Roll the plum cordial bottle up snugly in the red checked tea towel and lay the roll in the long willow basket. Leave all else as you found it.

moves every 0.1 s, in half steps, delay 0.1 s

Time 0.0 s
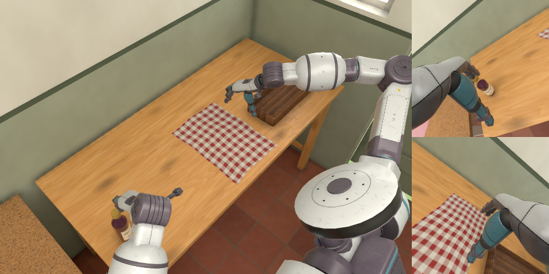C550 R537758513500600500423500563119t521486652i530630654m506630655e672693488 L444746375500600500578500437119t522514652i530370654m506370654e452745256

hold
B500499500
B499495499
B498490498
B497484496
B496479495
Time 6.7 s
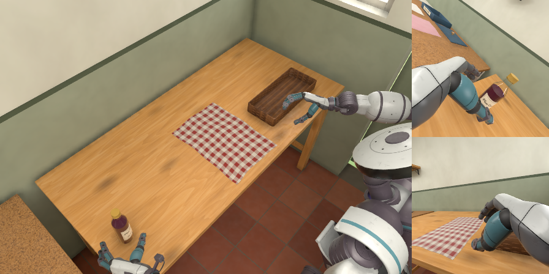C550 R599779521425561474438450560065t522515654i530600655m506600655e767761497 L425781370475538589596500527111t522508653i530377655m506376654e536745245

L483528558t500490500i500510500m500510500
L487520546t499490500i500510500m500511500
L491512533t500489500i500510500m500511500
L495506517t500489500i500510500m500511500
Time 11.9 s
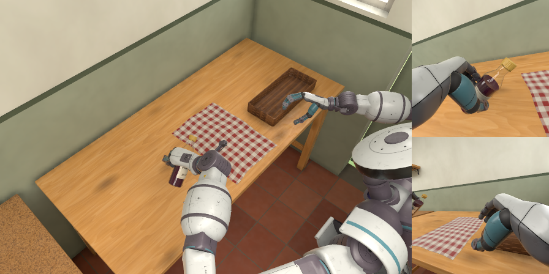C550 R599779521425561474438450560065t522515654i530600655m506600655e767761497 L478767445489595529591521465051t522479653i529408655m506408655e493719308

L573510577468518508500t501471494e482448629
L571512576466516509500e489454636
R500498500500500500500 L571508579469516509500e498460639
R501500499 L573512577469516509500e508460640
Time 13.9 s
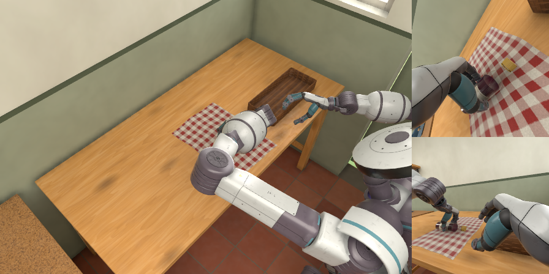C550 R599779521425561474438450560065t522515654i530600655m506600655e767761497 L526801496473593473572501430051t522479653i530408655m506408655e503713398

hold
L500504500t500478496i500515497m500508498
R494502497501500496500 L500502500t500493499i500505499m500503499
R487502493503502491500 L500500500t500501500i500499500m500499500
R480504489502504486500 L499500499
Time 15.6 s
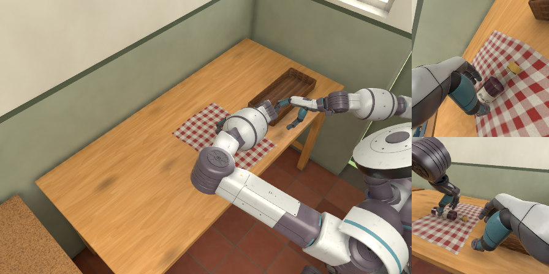C550 R587783514447583484429467562065t522515654i530600655m506600655e746772512 L526793496473593474572501430074t522489653i530395655m506395655e503709395

R463506478506506476500 L502460469508500491500e482480452
R463508478506506473500 L503478448512500487500e470492430
R461508477506506473500 L503494436514500486500e465504420
R461508477506506473500 L504504435514500486500
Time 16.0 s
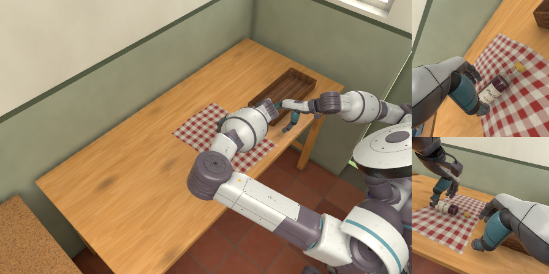C550 R580785510462592489427478564065t522515654i530600655m506600655e723785519 L527786488479596480572501430074t522489653i530395655m506395655e498707382

R463508478506506473500 L503506436515500484500
R464510480506506473500 L504510438515500484500
R461510480508506472500 L503508439514500486500
R463510481506506473500 L503506442512500487500e481518418
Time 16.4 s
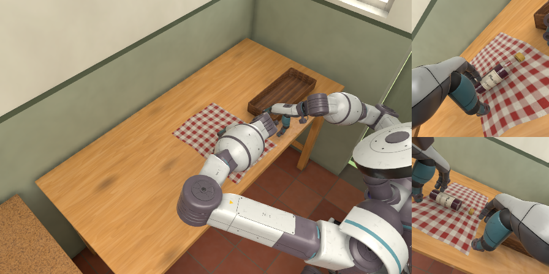C550 R573787506480598495427489567065t522515654i530600655m506600655e699789524 L529788475489599492571502430074t522489653i530395655m506395655e491712363

R468508481506506476500 L503506450510500487500
R474506484505506480500 L503506459508500488500
R480506489504504484500 L502504472507500493500
R486504495504502490500 L501504482504500496500
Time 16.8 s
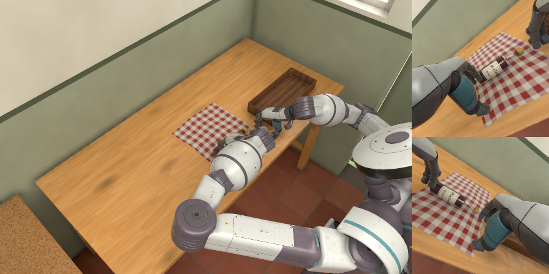C550 R568789502496600500428498570065t522515654i530600655m506600655e681789526 L529789466497600499572501430074t522489653i530395655m506395655e489716349

R494502497501500496500 L503502491
hold
hold
hold
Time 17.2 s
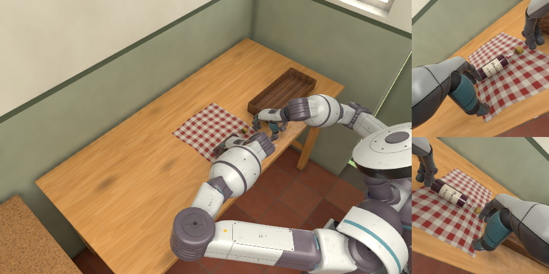C550 R566789501499600501428499570065t522515654i530600655m506600655e678788526 L530789464499600501572501430074t522489653i530395655m506395655e489716348

hold
hold
L497500500
R500500500
hold
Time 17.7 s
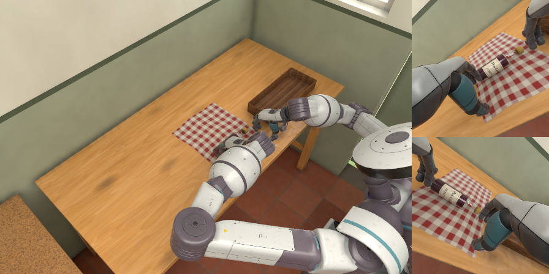C550 R566789501499600501428499570065t522515654i530600655m506600655e678788526 L530789464499600501572501430074t522489653i530395655m506395655e489716348

hold
R500512500t500502500i500498500m500498500 L500514500t500498500i500501500m500502500
R500526500m500499500 L501526499t500495500i500504500m500505500
R500540500t500511499i500493499m500496499 L501538499501500499500m500505500e496514504
R500544500t500502500i500498500m500498500 L501544499t500496500i500504500m500504500
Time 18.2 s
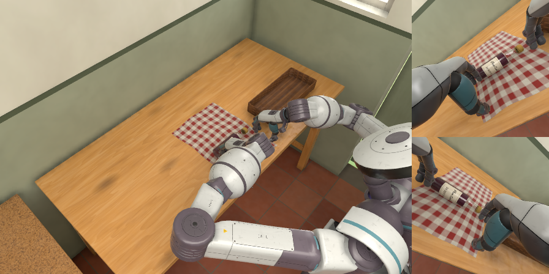C550 R566793501499600500428499570061t522517654i530599655m506599655e680791525 L530793464499600501572501430068t522486653i530397655m506398655e488719348

R501542499t500506500i500496500m500497500 L503542497m500501500
R501534499t500497500i500502500m500500501e515508495 L501534499t500489499i500507499m500504499
R501526499e514504497 L500526500t499499500i500502500m500501500
R500520500m500501500 L500522500t500495500i500504500m500503500
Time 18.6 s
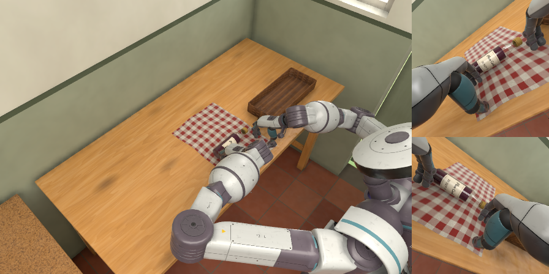C550 R567801501500600501428499570055t522521653i530596654m506597655e684793524 L530801463499600501572501430056t522479653i530403654m506402654e488723349

R500518500 L500518500t500504500i500498500m500499500
R500516500 L500516500t500503500
R500510500
hold
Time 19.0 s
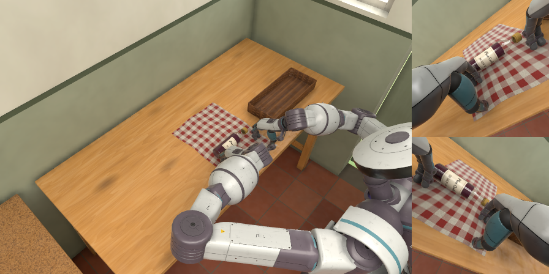C550 R567804501499600500428499570058t521519653i530597654m506597655e685794523 L530804464499600501572501430058t521480653i530402654m506401654e487725349

Lt500503500
Rt500499500
Rt500502500i500499500m500498500 Lt500499500i500502500m500501500
R499508501t500505500i500496500m500495500 L499508501t500496500i500505500m500505500
R496508504 L497508503
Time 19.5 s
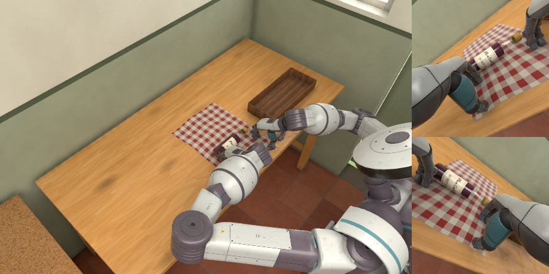C550 R567804501500600500428500570056t521520653i530596654m506595655e685794523 L530805464499600501572501430057t521480653i530404654m506403654e487725349

R494508506i500496500m500495500 L496508504i500505500m500505500
R494508506t500504500i500496500m500495500 L493508504t500496500i500504500m500504500
R494508506t500504500i500496500m500495500 L492508506i500504500m500504500
R494508506i500496500m500495500 L492508506i500504500m500504500
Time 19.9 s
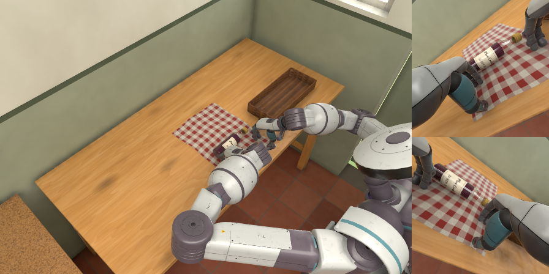C550 R566804502500600500428500570048t521521653i529590654m506588655e684794523 L529805464500600501572501430049t521479653i530410654m506410654e487725350

R494508506t500505500i500496500m500495500 L493508504t501495500i500504500m500504500
R494508506i500496500m500495500 L493508504i500504500m500504500
R494508506t500506500i500496500m500495500 L492508506t501495500i500504500m500504500
R494508506i500496500m500495500 L493508507t500495500i500504500m500504500
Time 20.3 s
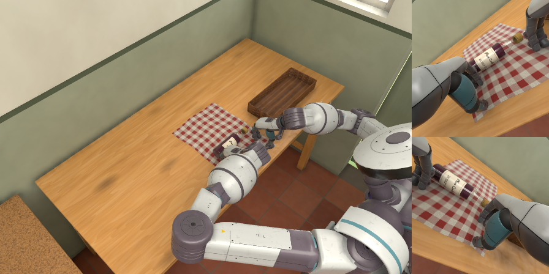C550 R565804502500600500428500570041t521523653i529586654m506583655e684794523 L529805465500600501572501430043t521478653i530414654m506414654e487725350

R493508507t500506500i500496500m500495500 L494508506t500494500i500504500m500504500
R493508507t500506500i500496500m500495500 L494508506i500504500m500504500e500498503
R494508506t500507500i500496500m500495500 L492508506t501494500i500504500m500504500e502498504
R494508506t500502500i500496501m500495500 L492508506t501493500i500504500m500504500
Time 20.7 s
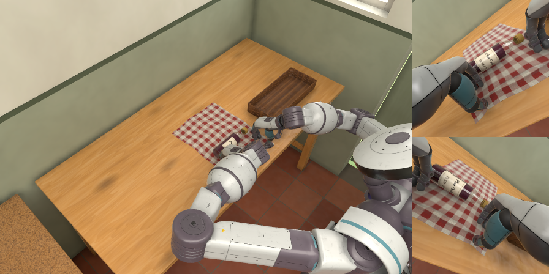C550 R564804503500600500428500570032t521526654i529581654m506577655e683794523 L528804466500600501572501430036t521476653i530419654m506419654e488724350

R493508507i500496501m500495500 L492508506i500504500m500504500
R493508507i500495500m500495500 L493508504t500493500i500504500m500504500
R494508506i500493500m500495500 L493508504t500493499i500504500m500504500
R494508506i500494500m500494500 L493508504t500492499i500504500m500504500
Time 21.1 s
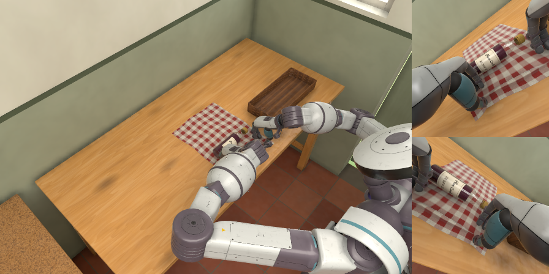C550 R563804504500600500428500570027t521525654i529574655m506570655e682794523 L527804467500600501571501430026t521470654i529424654m506424654e488724351

R494508506i500494500m500494500 L492508506t500493500i500505500m500504500
R494508506i500493500m500494500 L492508506i500505500m500504500
Ri500493500m500494500 L493508504t500494500i500505500m500505500
R497508503i500492499 L493508504t500492499i500505500m500505500
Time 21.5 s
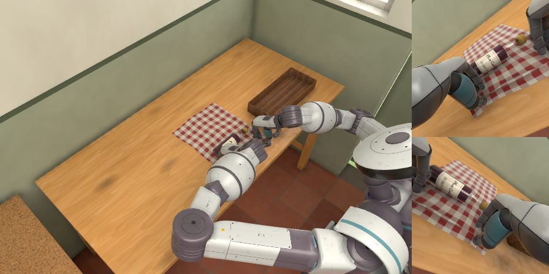C550 R563804505499600500428499570019t521526654i529567656m506563655e682794523 L526804468500600501572501430016t521466654i529430655m506429654e488724351

Rt501511499i500494498m500498499 Lt500492499i500505500m500505500
Rt502523496i500488495m500495497 Lt500493500i500505500m500505500
Rt503532492i499484493m501491495 Lt500494500i500506500m500505500
R497506503t502528491i499485493m501491496 Lt500493500i500505499m500505500
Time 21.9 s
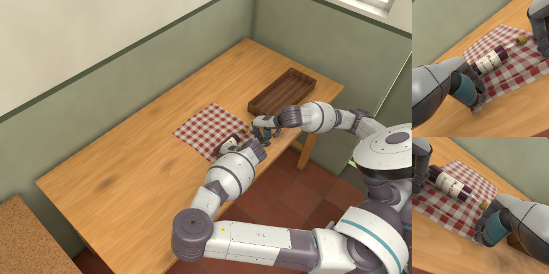C550 R562805505499600500428500570000t522543651i529556652m506557652e682794523 L526804468500600501572501430004t521461654i530436655m506436655e488724351

Ri500487494m501495497 Lt500491499m500504500
Rt502520493i500486494 Lt500491499
Rt502521493 Lt500491499
Lt500492498i500503499m500502499
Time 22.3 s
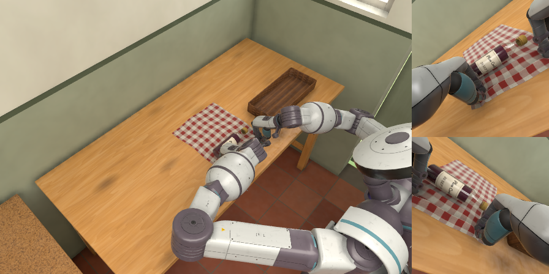C550 R562805505499600500428499570000t522544651i531555652m507556652e682794523 L526804468499600501572501430000t522455654i530438654m506439655e488724351

Rt503522493 Lt501482494i500511496m500505497
R499498501 L497502500t502473489i499517493m501508496
R499486501 L499490501t503472488i499518492m501508496
R497472503t502522492 L497476503
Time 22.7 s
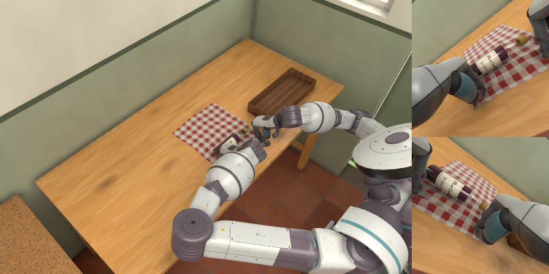C550 R562803506499600500428499570000t522544652i532555652m507555652e682794524 L525804468499600501572501430000t521450653i529439654m506441654e488724351

R492462506e482478510 L493462507e503474497
R486460512 L485456513i502519491
R481458520 L479458519
R478466523 L476464522
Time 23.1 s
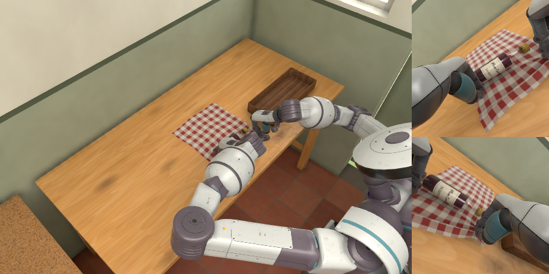C550 R559795508499600501428499570000t522545652i532555652m507555651e677790525 L523795471499600501572501430000t520450653i528438654m506443653e488720351

R481472520 L482472519t503486495i502508496m500497499
R488482513 L488480513t503485495m500498499
R494490506 Lt503482493i500511494m500500498
Lt504477491i499516493m500504498
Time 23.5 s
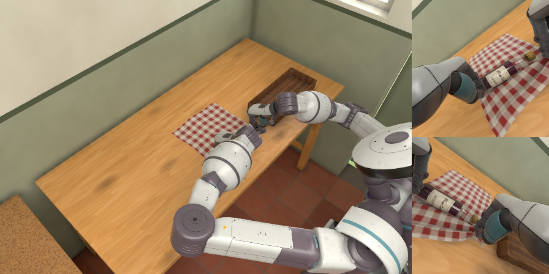C550 R556791511499600500428499570000t522545652i532555652m507555651e673788526 L520791474499600501572501430000t521448652i530436654m506440652e489718351

Lt502485494i499511495m500502499
Lt501493497i500506498m500499501
Lt500499499i500503499m500497501
R504506496 L504500496t500506500i500495501m499490502
R510514490 L510500490t500523501i500482502m499480503e503492500
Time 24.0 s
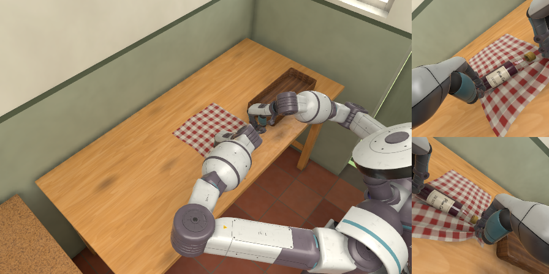C550 R556791511499600501428499570000t522545652i532555652m507555651e674788526 L520791473499600501572501430000t521449652i531436655m506438653e488718351

R514520486 L517500485t500532501i502467501m500471501
R518522484 L521500481t500530501i500467501m501471500
R518522481 L522500477t500517500i499481499
R517524483 L525500474
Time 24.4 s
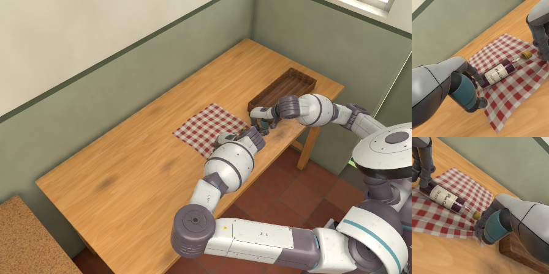C550 R560795508499600501428499570000t522545652i532555652m507555651e678791525 L523791470499600501572502430057t521481653i532402656m506405655e488717349

R517524483 L523500475i499500499
R518524484 L521502478
R517520485 L517502483t501499500e501492496
R511514488 L514500488i499501499
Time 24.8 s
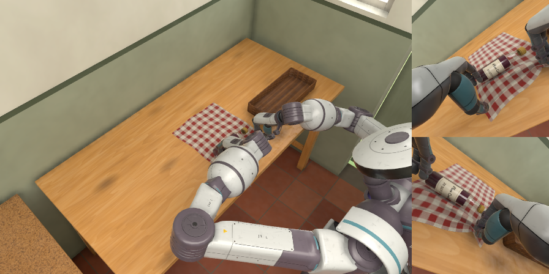C550 R564800504499600501428499570000t521545652i532555652m507553650e682793524 L528791465499600502572502430064t521485653i530400655m506400655e488717347

R507510493
hold
Ri497487494 L500502500
hold
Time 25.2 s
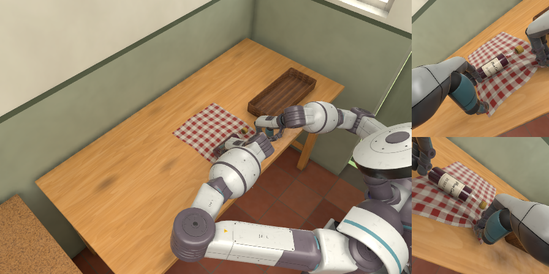C550 R565802503499600501428499570000t521545652i532555652m507553650e683793523 L530791464499600501572502430063t521484653i530401654m506400655e488717347

hold
hold
L499514501t500499500i500501500m500502499
L499532501t500495500i500504500m500505499
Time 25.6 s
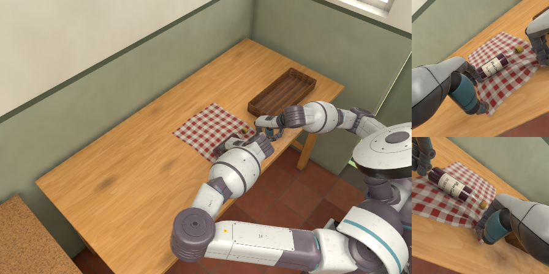C550 R565802503499600501428499570000t520545652i528556653m507553650e683793523 L530792464499600501572501430062t521484653i530401654m506401655e488717348

L499546501i500505500m500505500
L499548501t500498500i500501500m500500501
L499540501t501490499i500506500m500503500e497518506
Re500496503 L500532500t500499500i500501500m500501500e500510506
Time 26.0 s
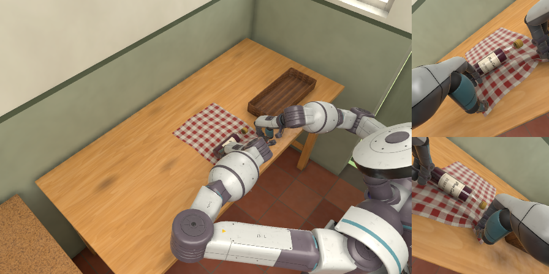C550 R565802503499600501428499570000t520545652i528556653m507553650e683794524 L529800464499600501572501430055t522480653i529405654m506404655e488723349

L500522500t500494500i500505500m500504500
L500518500t499503501i500498500m500499500
L499512499m500499500
Lt500504500m500499500
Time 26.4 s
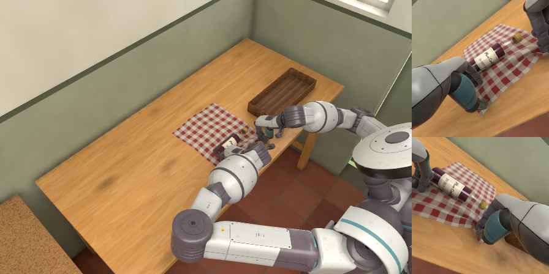C550 R565802503499600501428499570000t520545652i528556653m507553650e683793524 L529804464499600501572501430048t522475653i529407654m506406655e488724350

hold
Lt499505500
hold
L500508500t500499501i500503500m500503500
L497508503t500497501i500505500m500505500
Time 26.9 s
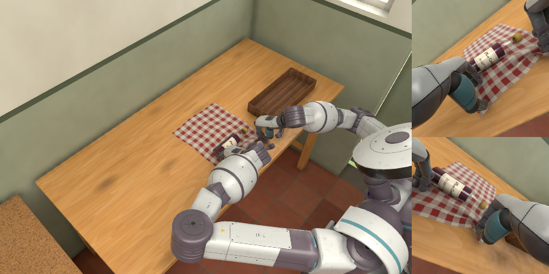C550 R565802503499600501428499570000t520545652i528556653m507553650e683793524 L529805464500600501572501430049t521476653i529406654m506406655e488724350

L494510503m500505500
L494510503t500495500i500504500m500505500
L494510503i500504500m500505500
L493510504t500494500i500504500m500505500
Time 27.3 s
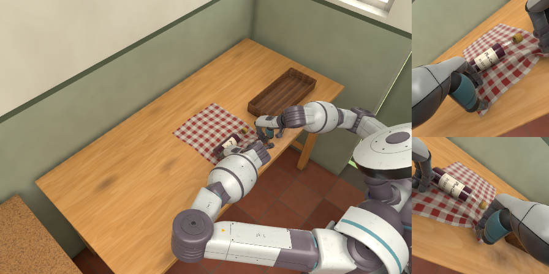C550 R565802503499600501428499570000t520545652i528556653m507553650e683793524 L529804465500600501572500430042t521476654i529413654m506414655e488724350

L493510504t501494500i500504500m500505500
L493510504t501493500i500504500m500505500
L493510504t501492499i500504500m500505500
L493510504t501492499i500504500m500505500
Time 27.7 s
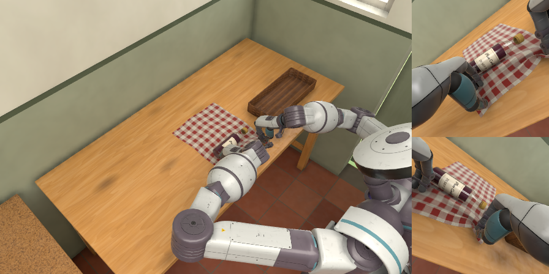C550 R565802503499600501428499570000t520545652i528556653m507553650e683793524 L528804466500600500572500430034t521473654i529417654m506420655e488724350

L493510504t501492499i500504500m500505500
L493510504i500504500m500505500
L493510504i500504500m500505500
L493508504t500495500i500504500m500505500
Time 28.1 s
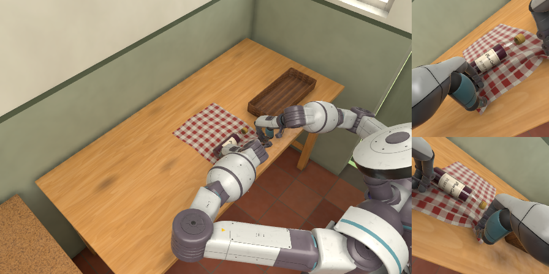C550 R565802503499600501428499570000t520545652i528556653m507553650e683793524 L527805467500600501571501430024t521469653i529422654m506426655e488724350

Lt500494500i500504500m500505500
L496508504t500494500i500504500m500505500
L493508504t501493500i500505500m500505500
L493508504t501493500i500505500m500506500
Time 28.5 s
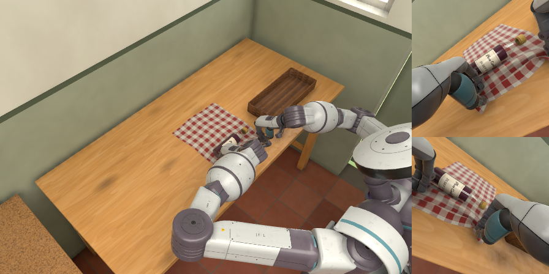C550 R565802503499600501428499570000t520545652i528556653m507553650e683793524 L526804468500600501572501430015t521465654i529428655m506432655e488725351

L494508503t501493500i501505500m500506500
Lt501492500i501505500m500506500
Lt501492499i500505500
Lt501491499i500505500
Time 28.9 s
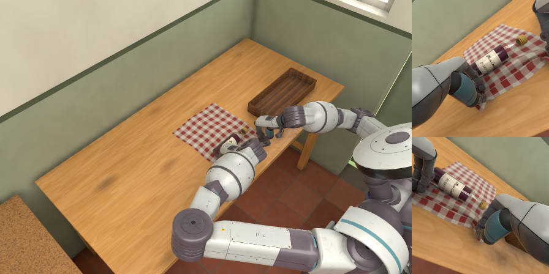C550 R565802503499600501428499570000t520545652i528556653m507553650e683793524 L526804468500600501572501430002t521459654i530434655m506439655e488725351

Lt500491499i500506499
hold
Lt500493499
Lt501493498m500501499
Lt502483494i499510496m500505497
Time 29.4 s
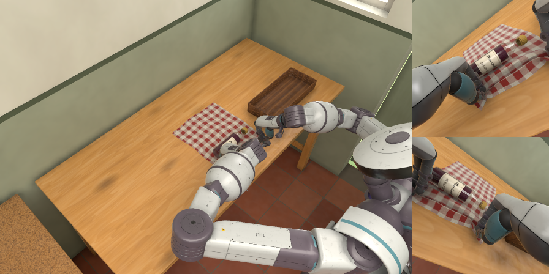C550 R565802503499600501428499570000t520545652i528556653m507553650e683793524 L526804468499600501572501430000t521454654i530437655m506440654e488725351

Lt503473489i498516493m501508495
Lt504470488i498519492m501509495
hold
hold
R494496503 L499500501
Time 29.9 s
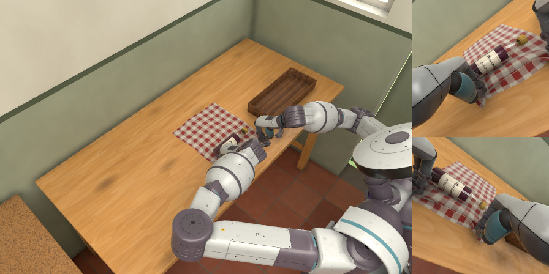C550 R565802503499600501428499570000t520545652i528556653m507553650e683793524 L525805468499600501572501430000t521447652i533441654m506441654e488725351

R489488509 L499486501e500488497
R483478517 L494472503e503476497
R479472522 L490462507
R478466523 L486456514
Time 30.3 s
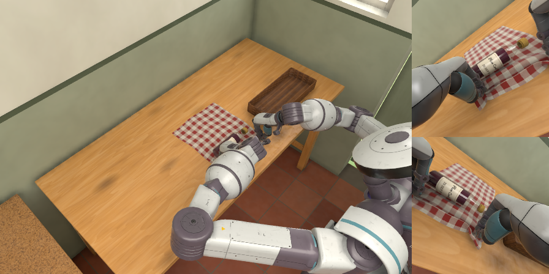C550 R561797506499600500428499570000t520545652i528556653m507553650e680790525 L524799469499600501572502430000t520446652i533441654m506443653e488721350

R477470525 L481460520
R478472523 L478464523
R481478517i501489494m499502500 L482472519
R489486509t503518493i501492495m499503500 L490482510t501500500i496499499m500495500
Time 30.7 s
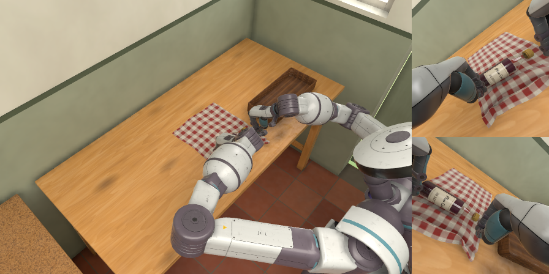C550 R557792511500600500428500570000t521545652i530557653m507554650e674788526 L520792473499600501572501430000t521446652i534440654m506443653e488718351

R496492504t502510496i500497497m499505501 L497492503
Rt500501499i498501499m500506502 Lt502493498i496505497m500498499
Rt499493501i499504501m500507503 Lt504481492i498516493m500504498
Ri500503502 Lt503488495i499512495m500502499
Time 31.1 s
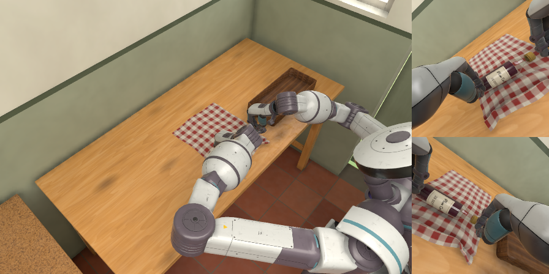C550 R556791511499600500428499570000t521546651i531561653m506561652e674787526 L520791474499600501572501430000t520444651i530436655m506439653e489718351

R503502497t500494502i500505502m500504502 L503504497t502493497i500508497m499499500
R508506491t500494501i500510501m500509501 L510508490503500503500t501507499i500495499m499490501e500498494
R514508486t500494501i500516500m500514501 L517516483506500506500t500521501i500489500m498480503e498504493
R518510481501500501500t500495501i500517501m500514500 L523520475507500507500t500524502i501484501m499484502e496510490
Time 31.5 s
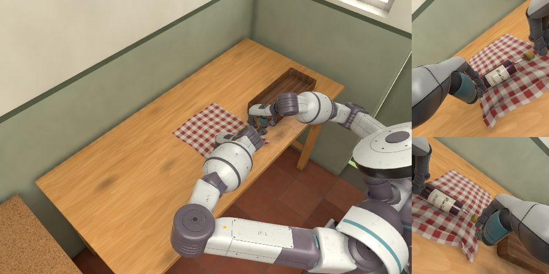C550 R558792509499600501428499570014t520537652i531572655m506571654e675789526 L522793472497600503571504430000t520451650i531432654m504429654e488718350

R521512475i500509500e518504498 L525524471507500507500t500517502i500484502m500487501
R523518470501500501500t501499500m500504500 L525530471507500507500m501494500
R523518470t501500500i499499499 L519530480506500506500i499496500
R523524473501500501500 L510532490t501500501
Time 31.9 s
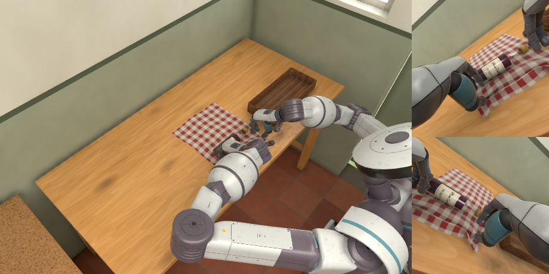C550 R563795503498600502428497570025t521535653i530581655m506580654e679791525 L526798467492599509571512431031t520468652i531416656m505417655e488722348

R517526483 L503528497i499501499
R508530491 L501526499499500501500m501501499
R503526497 L500518500
R501522499 L500514500t501499500i499501500
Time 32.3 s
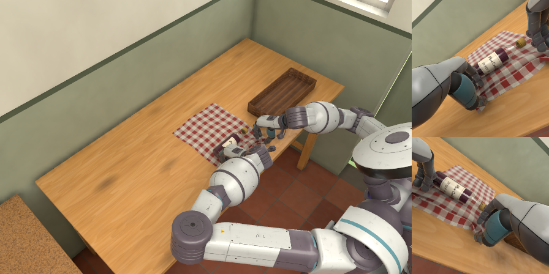C550 R565801501497600502428496570025t521535653i530580654m506580654e683793524 L527803466491599508571512431030t521468653i530417655m506418654e487725349

R500518500 L504510496
R499514501 L511508488t501499500
R499514501 L514506486e500500497
R500512500 L515506484e500500497
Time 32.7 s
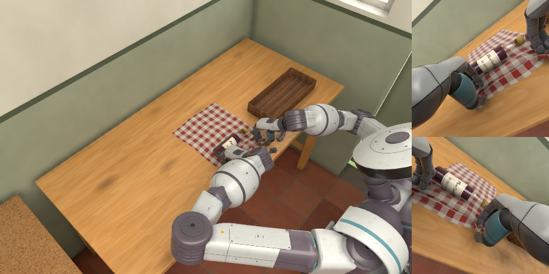C550 R565804501497600502428496570025t521535653i530580654m506580654e684795523 L529804464491599508571512431024t521463652i529418655m506418654e487726349

R500508500 L512504487t500505501e498500496
L507504493
Lt500506501
hold
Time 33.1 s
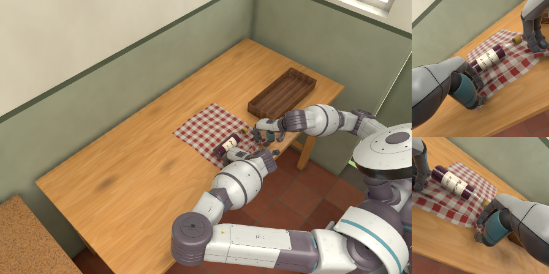C550 R565804501497600502428497570025t521535653i530580654m506580654e684795523 L530804463491599508571512431025t522463652i529418655m506418654e487726348

Lt500506502
Rt500501500i500499500m500499500 L500506500499500499500t500503501i500502500m500501500
R497508503t500504500i500495500m500496500 L497510503494500494500t500498501i500506500m500504500
R496508504 L494512506490500490500t500497500
